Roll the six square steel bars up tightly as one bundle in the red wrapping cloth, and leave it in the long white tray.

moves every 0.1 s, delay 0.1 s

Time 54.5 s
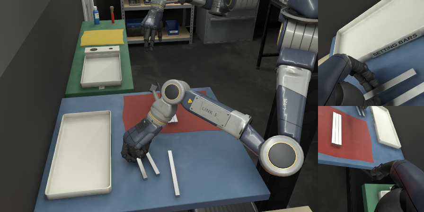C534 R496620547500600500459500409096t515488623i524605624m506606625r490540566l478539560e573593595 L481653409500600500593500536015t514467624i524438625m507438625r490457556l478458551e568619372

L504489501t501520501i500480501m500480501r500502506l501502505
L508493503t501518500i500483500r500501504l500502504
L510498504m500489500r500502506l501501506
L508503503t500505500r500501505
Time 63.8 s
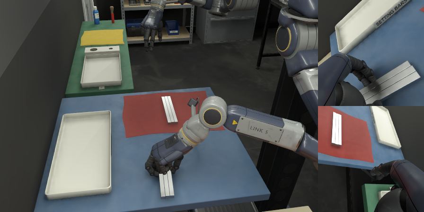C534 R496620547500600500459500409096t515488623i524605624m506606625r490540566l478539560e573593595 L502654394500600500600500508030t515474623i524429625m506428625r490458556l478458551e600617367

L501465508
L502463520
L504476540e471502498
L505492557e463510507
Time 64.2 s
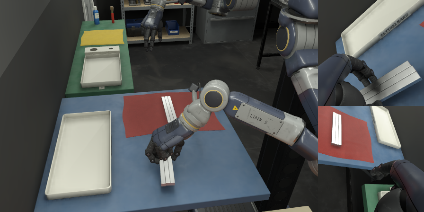C534 R496620547500600500459500409096t515488623i524605624m506606625r490540566l478539560e573593595 L502644397500600500600500508030t515474623i524429625m507429625r489457556l478458551e594615364

L505500565500499500500t503475492e456516516
L505501566e451517523
L506502566e449516529
L506502565e449514536
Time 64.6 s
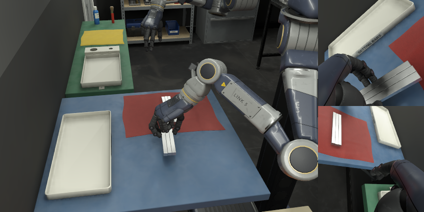C534 R496620547500600500459500409096t515488623i524605624m506606625r490540566l478539560e573593595 L504641425500600500600500509030t515474624i524429625m507429625r489457556l478458551e576621371

L506502564500499500500e450510541
L505501562e454506544
L505501559e460502544
L505501553e466499541
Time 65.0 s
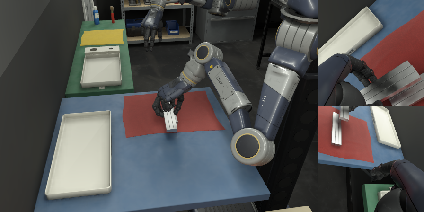C534 R496620547500600500459500409096t515488623i524605624m506606625r490540566l478539560e573593595 L507642453500600500599500511031t515474624i524430625m507429625r489457556l478458551e555626389

L505500541e475497532
L504499528e483497523
L503499513e492498512
L502498503
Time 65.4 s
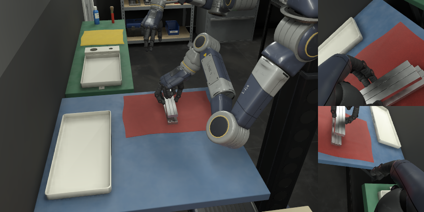C534 R496620547500600500459500409096t515488623i524605624m506606625r490540566l478539560e573593595 L509643472500600499599500510031t516475624i524430625m507429625r489457556l478458551e544625404

hold
hold
hold
hold
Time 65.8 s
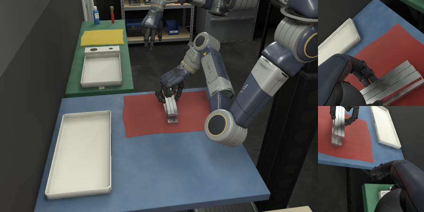C534 R496620547500600500459500409096t515488623i524605624m506606625r490540566l478539560e573593595 L509643473500600500599500510031t516475624i524430625m507429625r489457556l478458551e544625405

L501498499
hold
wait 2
L501503499
L500507499
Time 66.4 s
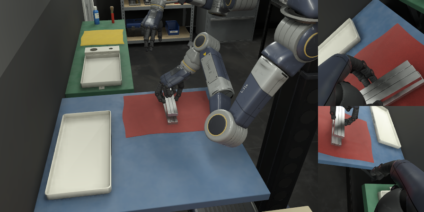C534 R496620547500600500459500409096t515488623i524605624m506606625r490540566l478539560e573593595 L509644473500600500599500510030t516475624i524430625m507429625r489457556l478458551e544625404

L500510499
L501510499
L501510499
L500508499t501481495i498510498m499510497
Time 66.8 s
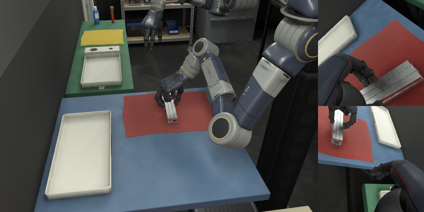C534 R496620547500600500459500409096t515488623i524605624m506606625r490540566l478539560e573593595 L508649473500600500599500510031t516475624i524430625m507429625r489457556l478458551e547626403

L501504499500499500500t500493498i499503499m500503499
Lt500501500i500499500m500499500
Lt500502500i501498500m500498500
Lt500503500i501497500m500497500
